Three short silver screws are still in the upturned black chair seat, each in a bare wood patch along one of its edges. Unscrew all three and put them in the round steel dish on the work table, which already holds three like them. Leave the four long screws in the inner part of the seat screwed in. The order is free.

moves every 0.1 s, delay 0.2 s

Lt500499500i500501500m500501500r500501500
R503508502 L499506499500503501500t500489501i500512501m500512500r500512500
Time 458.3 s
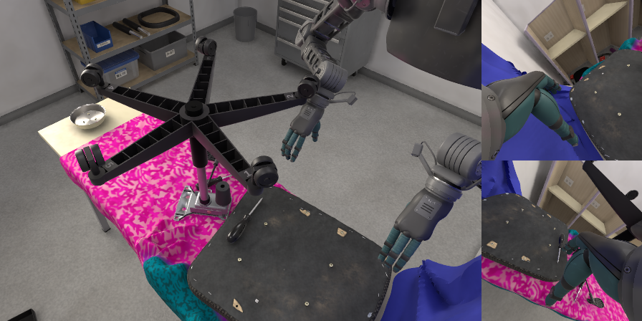C545 R547686454499600501430500428096t515488623i521606624m504606625r487607622e564652561 L586666359500600500569500572096t515512623i521394624m504394625r487393622e674667400

R507520506 L496515497499508502500i500513501
R512530513 L495524495499512503500t500485501i500514501m500512500r500512500
R514535519 L494529493499515505500t500487500i500512500m500512500r500512500
R516536524 L493532492498517506500t500495500i500501500m500503500r500507500
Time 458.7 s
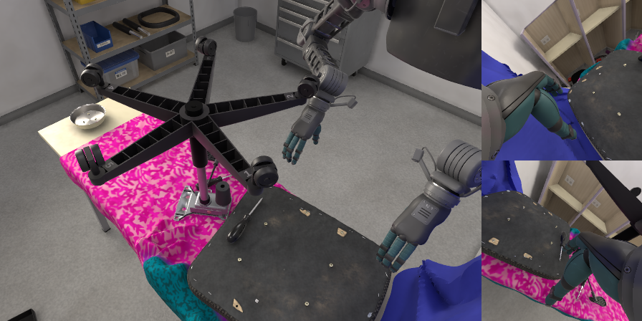C545 R549690455499600501430500428096t515488623i521606624m504606625r487607622e566652563 L586669359499600500573501568085t515504624i521405625m504403625r487403622e677667400

R518534527 L493533492498517505500t500489500i500506500m500504500r500507500
R517530531 L492532492499517505500t500496500m500505500r500504500
R515526536e510473525 L492532492499517505500i500504500m500505500r500504500
R512521540e506468526 L493532492498517505500i500500499m500501500
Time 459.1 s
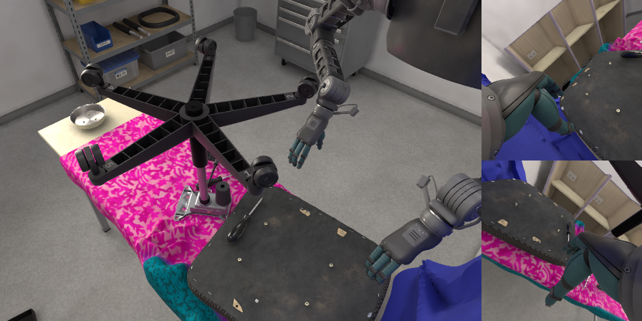C545 R555705465499600501431500428096t515488623i521606624m504606625r487607622e573645573 L582682355492600498587508549066t515493624i521412626m504411625r488413622e685667400

R509516543e505465524 L492532493498517505500t500486498i500507499m500503499
R506512545500501500500e506462523 L492532492498517506500t500499500i500501500m500501500
R505511546 L493532491499516506500t500502500m500502500
R507510537e503467515 L497527487498514504500
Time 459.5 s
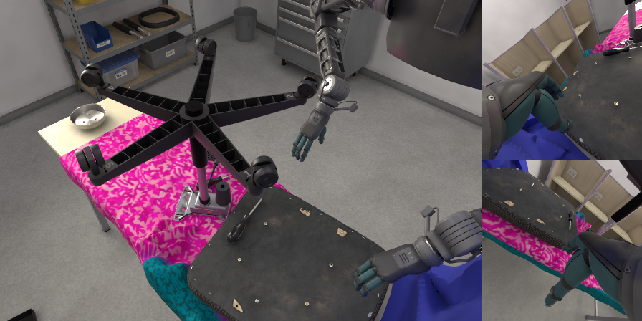C545 R561715484499600500431500428096t515488623i521606624m504606625r487607622e576632584 L578698353484599500596516522050t515483624i521419625m504416625r488416622e688665396

R508509525e473472505 L500520485497511503500
R506508517500500500500e444475494 L501514483497510502500t500502500
R505508515e441478488 L501512482498509502500
R503500485499500500500e515505503 L504493491499498500500 B500500500
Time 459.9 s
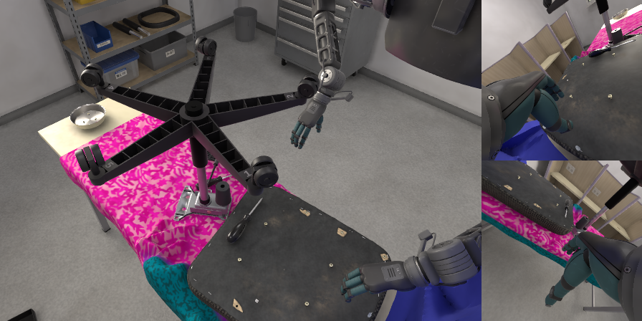C545 R562718502499600501431500428096t515488623i521606624m504606625r487607622e573618590 L574710353477597502597523502056t515488624i521418626m504417625r488416622e686663391

hold
hold
hold
hold
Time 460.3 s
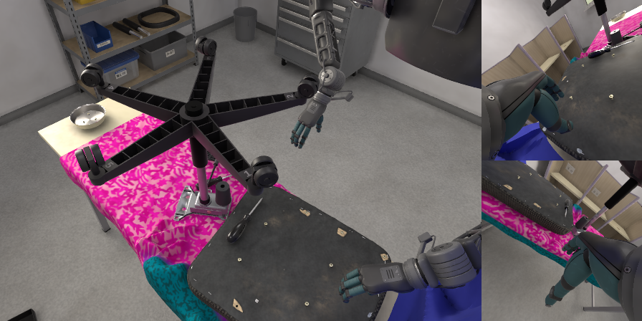C545 R562718501499600501430500428096t515488623i521606624m504606625r487607622e570616590 L573709353476597503597524502057t515489624i521418626m504417625r488417622e686663391

L504498494
L504498494499500500500e497503505
Le495504508
Le495504509
hold
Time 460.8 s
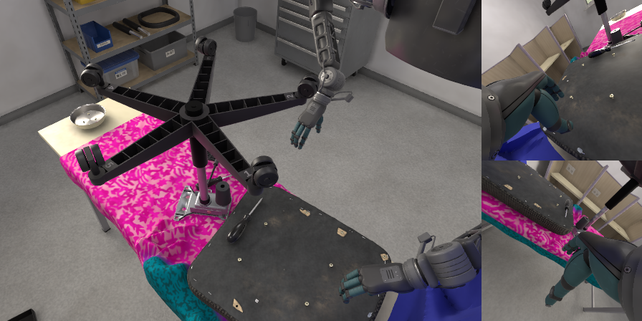C545 R562719500499600500431500428096t515488623i521606624m504606625r487607622e570616590 L573709352476597502597524502057t515489624i521418626m504417625r488417622e685663392

hold
hold
hold
R500500500
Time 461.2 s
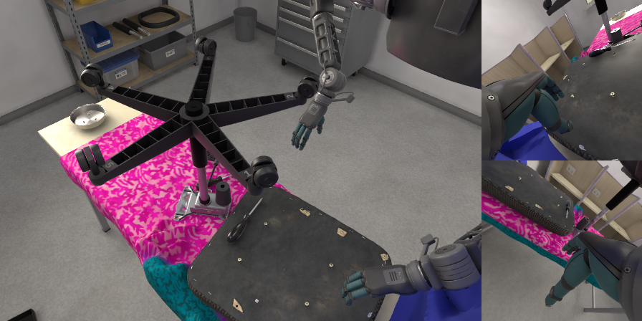C545 R563718499499600500431499428096t515488623i521606624m504606625r487607622e570616590 L574709351476597502597524502057t515489624i521418626m504417625r488417622e684664394

hold
hold
B500497499
B500488496
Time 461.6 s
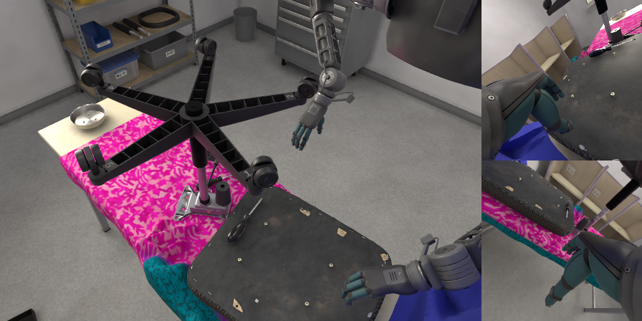C545 R563718499499600500431499428096t515488623i521606624m504606625r487607622e570616590 L574709351476597502597523502057t515489624i521418626m504417625r488417622e684664394

B500476492
B500463488
B500452484
B501444481
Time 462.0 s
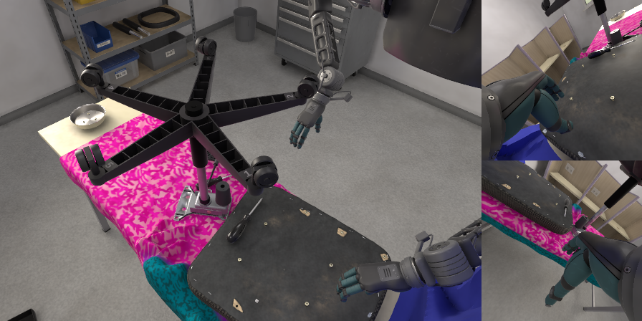C545 R560719503499600500430500429096t515488623i521606624m504606625r487607622e568616594 L570709354477597502597523501057t515489624i521418626m504417625r488417622e680664397

B502439479
B503436479
B504435479
B505437479
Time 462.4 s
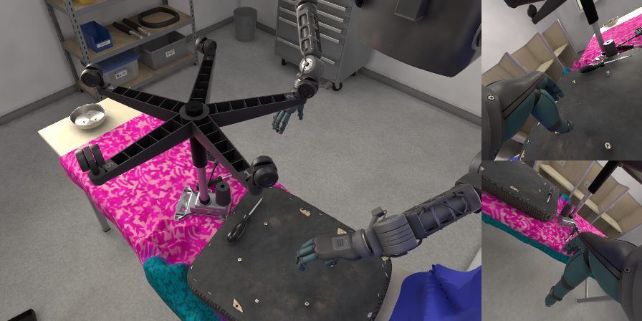C545 R544718523499600500426499433096t515488623i521606624m504606625r487607622e558616613 L546709375477597503597523495057t515489624i521418626m504417625r488417622e659664411

B506442480
B506449482
B505458486
B504468489
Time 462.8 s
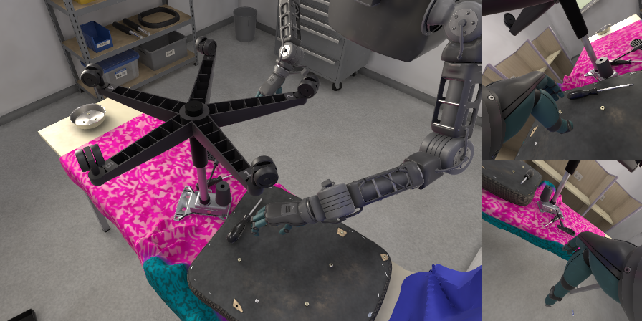C545 R526718548499600500422499437096t515488623i521606624m504606625r487607622e546616636 L519709399477597505597523489057t515489624i521418626m504417625r488417622e634664428

B503480493
B501492497
hold
hold
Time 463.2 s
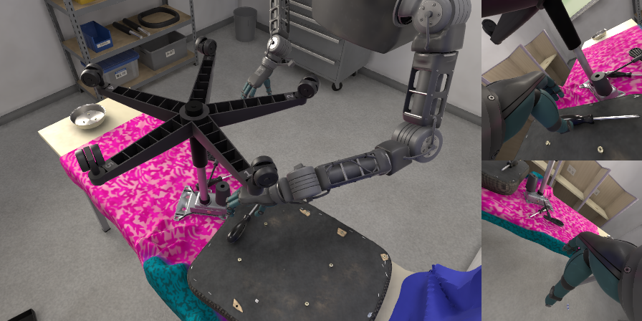C545 R517718561499600500420499440096t515488623i521606624m504606625r487607622e539616648 L504709413477597506596523486057t515489624i521418626m504417625r488417622e620664437

hold
hold
hold
hold
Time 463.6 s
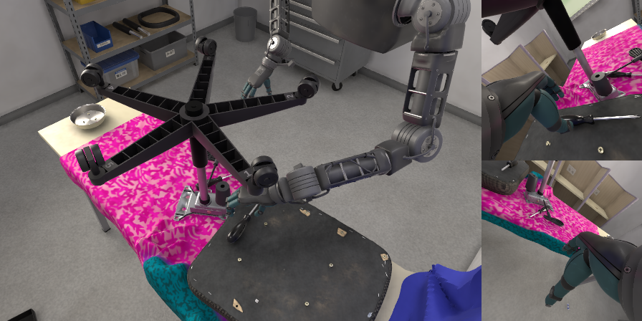C545 R517718560499600500420499440096t515488623i521606624m504606625r487607622e539616648 L505709412477597505596523486057t515489624i521418626m504417625r488417622e620664437

hold
L497504499499504498500
L495509497498508495500
L492511495497512494500
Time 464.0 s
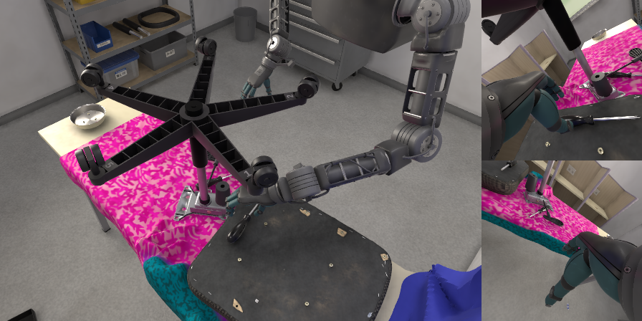C545 R517718560499600500420500440096t515488623i521606624m504606625r487607622e539616648 L504709412477597505596523485057t515489624i521418626m504417625r488417622e620664437

L492513495496514493500
L491514495496514493500
L491514495496514492500
L491515496497514492500
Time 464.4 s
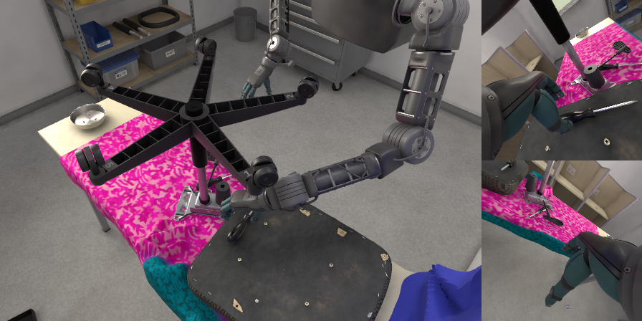C545 R517718560499600500420499440096t515488623i521606624m504606625r487607622e539616649 L502715411488599504593513467057t515489624i521418626m504417625r488417622e612661432

L492517496497513493500
L495520497497509495500
L497521499
L499514500499501499500
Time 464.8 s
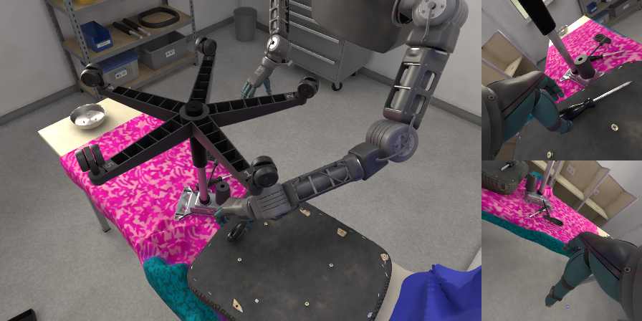C545 R517718560499600500420499440096t515488623i521606624m504606625r487607622e539616649 L498722409499600501586501449057t515489624i521418626m504417625r488417622e598655428

L500505500500501500500
L500500499
hold
hold
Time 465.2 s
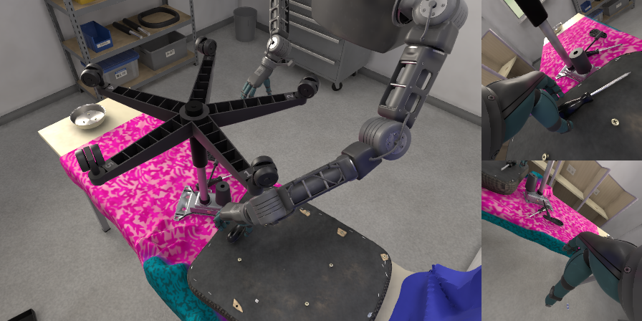C545 R517718560499600500420499440096t515488623i521606624m504606625r487607622e539616649 L498727409500600500584500446057t515489624i521418626m504417625r488417622e594654429

L500502500
L500505499
L500506500
L500506500
L499505500
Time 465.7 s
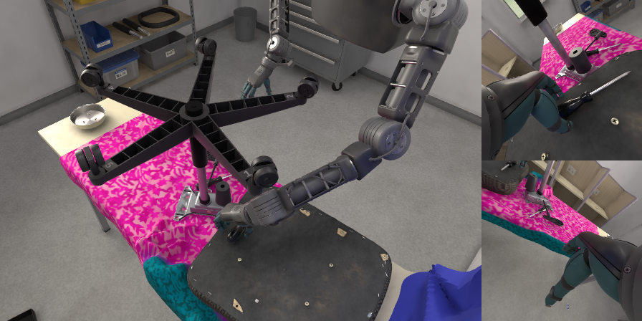C545 R517718560499600500420500440096t515488623i521606624m504606625r487607622e539616649 L498728408500600500584500446057t515489624i521418626m504417625r488417622e593654429

L499506500
L500506500
L500500500
hold
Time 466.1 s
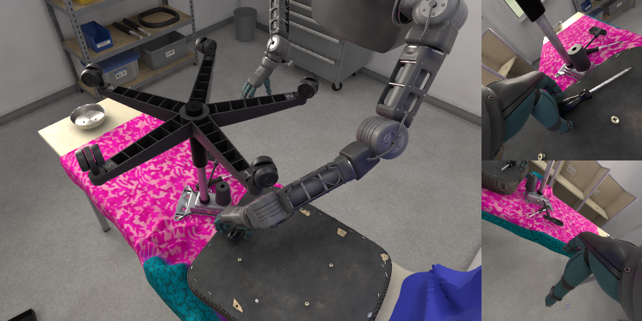C545 R517718560499600500420499440096t515488623i521606624m504606625r487607622e539616649 L498730408500600500584500446057t515489624i521418626m504417625r488417622e592654430

hold
L501500500
hold
hold
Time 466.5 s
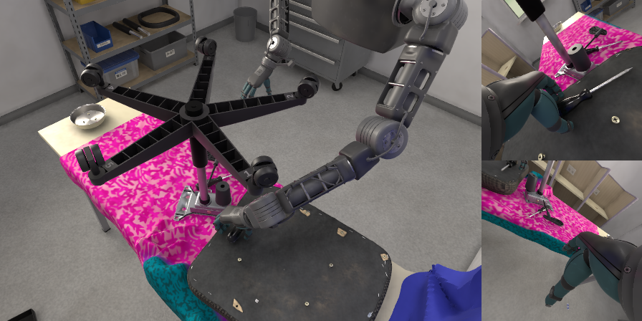C545 R517718560499600500420500440096t515488623i521606624m504606625r487607622e539616649 L498730408500600500584500446057t515490624i521417626m504417625r488417622e592654429

L500499500t500497500i500502500m500502500r500502500
L500498500t500494500i500505500m500505500r500505500
hold
Lt500495500i500505500m500505500r500505500
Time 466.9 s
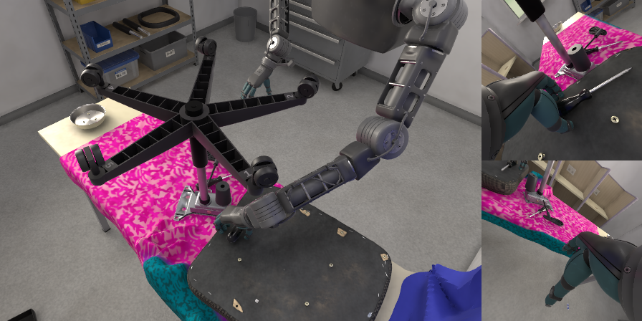C545 R517718560499600500420500440096t515488623i521606624m504606625r487607622e539616649 L498730408500600500584500446055t515489624i521418626m504418625r488417622e592654429

Lt500496500i500505500m500505500r500505500
Lt500496500i500505500m500505500r500505500
Li500506500m500505500r500505500
Lt500496500i500506500m500505500r500505500
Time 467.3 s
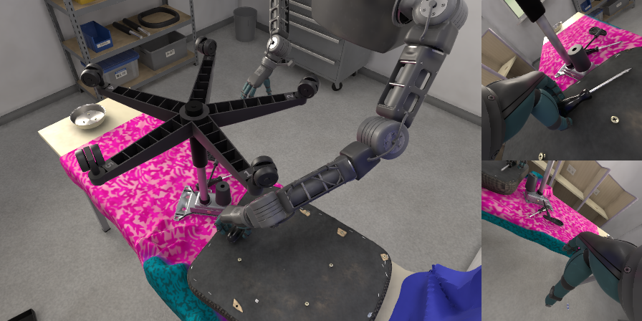C545 R517718560499600500420500440096t515488623i521606624m504606625r487607622e539616649 L498730408500600500584500446044t515483624i521424626m504423625r488423622e592654429

Li500506500m500505500r500505500
Lt499496500i500506500m500505500r500505500
Lt499496500i500506500m500505500r500505500
Lt500496500i500506500m500505500r500505500
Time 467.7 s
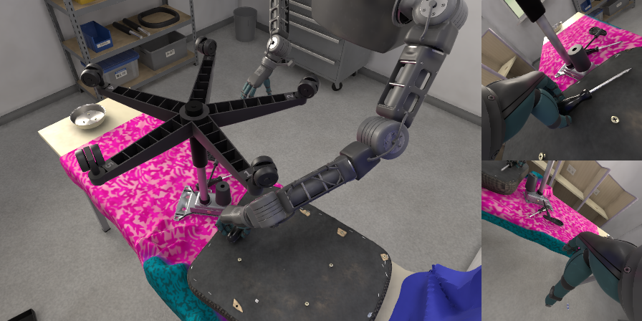C545 R517718560499600500420500440096t515488623i521606624m504606625r487607622e539616649 L498730408500600500584500446032t516479624i521432626m504430625r488430622e592654429

Lt500501500i500501500m500505500r500505500
Lt501493499i500504499m500501500r500506500
Lt501482495i500510496m500502498
Lt502471491i499515495m500505497r500503499
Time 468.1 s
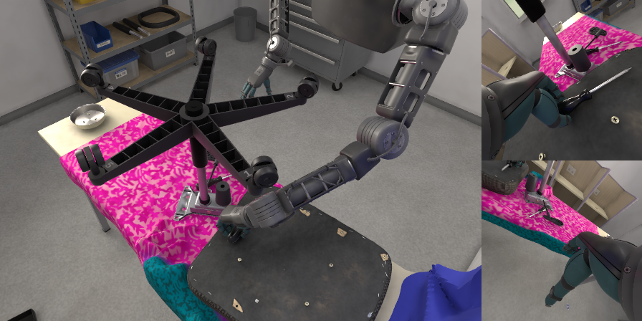C545 R517718560499600500420499440096t515488623i521606624m504606625r487607622e539616649 L498730408500600500584500446028t515479625i521435626m504435626r488436622e592654429

L501498500t502470490i499516494m500506497r500505498
L505486499498499501500t501471491i499517495m500507498
L511474498495499502500i500517494
L521471495490499504500
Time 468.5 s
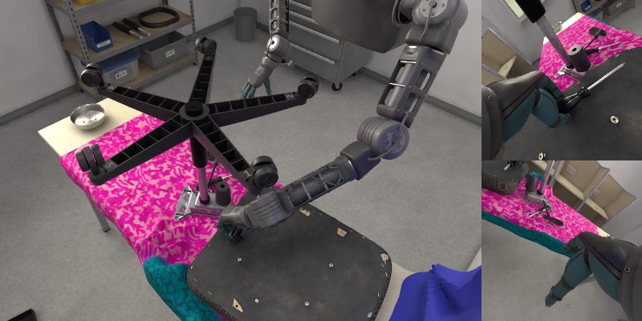C545 R517718560499600500420499440096t515488623i521606624m504606625r487607622e539616649 L498729408500600500585500447024t516475624i521436625m504435625r487437622e593654429

L529474493486498506500
L534478493484498507500
L534479493484498508500
L533479492484498508500
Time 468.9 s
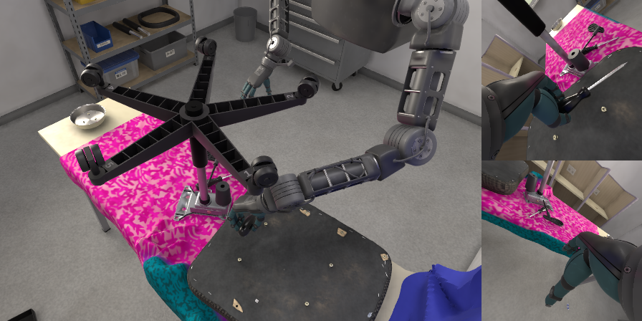C545 R517718560499600500420500440096t515488623i521606624m504606625r487607622e539616649 L508717405493598483586497449024t516475624i522436625m504436625r487437622e610658427

L533479492484498507500
L533480493484498507500t499472490
L532480493484498508500e546494509
L532480492484498508500e544493513
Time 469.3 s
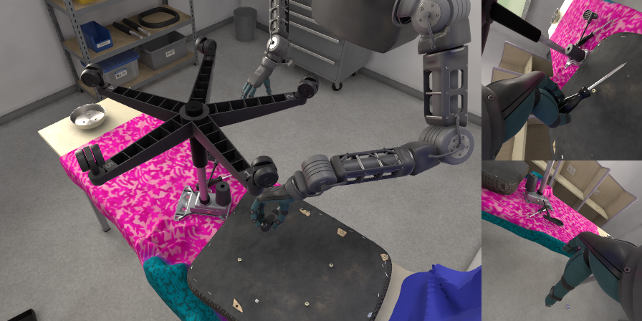C545 R517718560499600500420500440096t515488623i521606624m504606625r487607622e539616649 L522707401484590459588495453024t516475624i522437625m504436625r487437622e633657427

L533481492484497507500
L534484494484497507500
L534487498484498507500
L535490501484498507500
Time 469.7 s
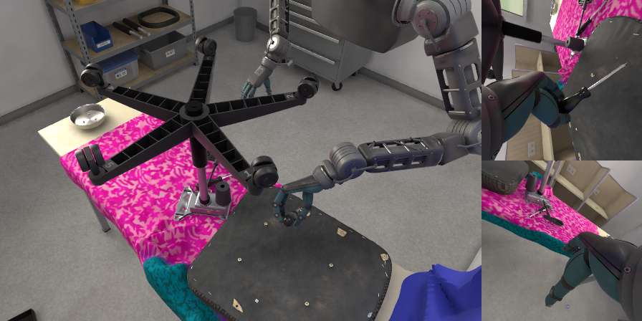C545 R517718560499600500420500440096t515488623i521606624m504606625r487607622e539616649 L536698397476575439590494458024t516475624i522437625m504436625r487437622e653654432

L535493503484498508500
L536494504484497508500
L536494503484497508500
L536494503483497507500
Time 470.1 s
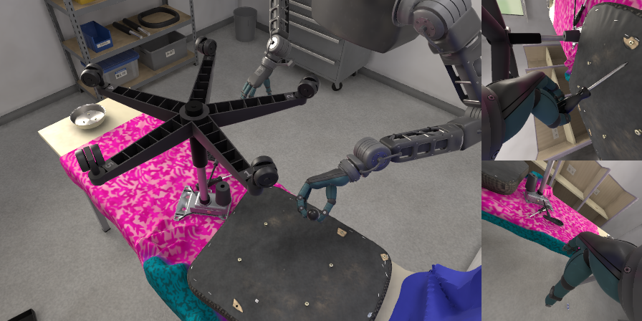C545 R517718560499600500420500440096t515488623i521606624m504606625r487607622e539616649 L551693397471556422592495462024t516475624i522437625m504436625r487437622e669651446

L536494503483497507500
L536494503484497508500
L536494502484497508500
L537494501483498508500
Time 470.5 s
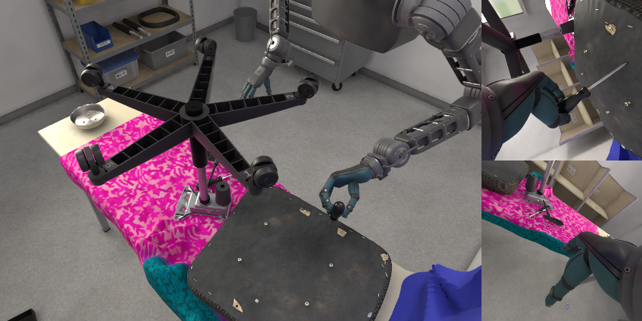C545 R517718560499600500420500440096t515488623i521606624m504606625r487607622e539616649 L567689398470532410594496467024t516475624i522437625m504436625r487437622e678648471

L537495500484500507500
L536497496489506506500t498473491r501506498e513484505
L533499491494512504500
L530500487497516502500
